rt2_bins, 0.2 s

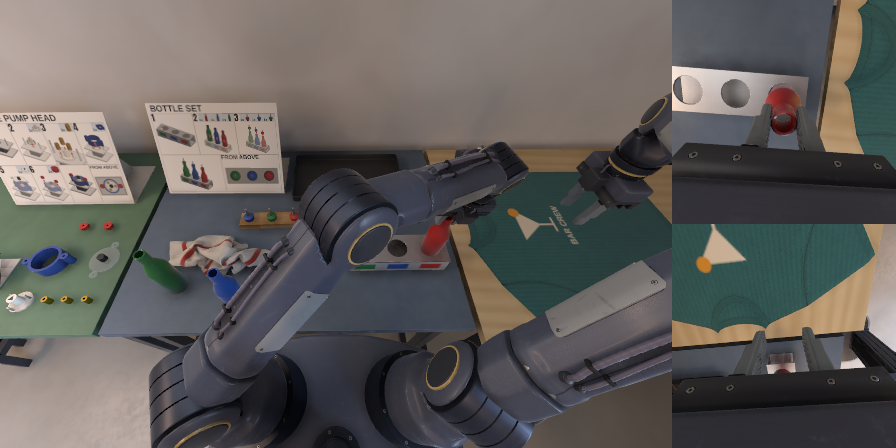R 402 -530 272, 0 0 -100, -100 0 0, 42. L 430 -278 199, 22 0 -97, 1 -100 0, 27. Base. Head 0 55. Camera 45 -3 733, 57 0 -82, 0 -100 0

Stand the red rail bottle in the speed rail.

0 128 128 128 128 128 128 159 128 128 118 128 128 128 254 128 128 128 128 128
